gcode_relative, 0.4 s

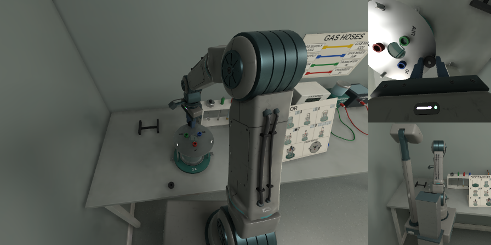R 499 121 181, 0 0 -100, 88 48 0, 29. Base. Camera 3 151 734, 67 0 -74, 1 -100 0

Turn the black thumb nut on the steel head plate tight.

G91 G1 X0.0 Y0.0 Z0.0 A0.4 B0.0 C-46.3 S20.7
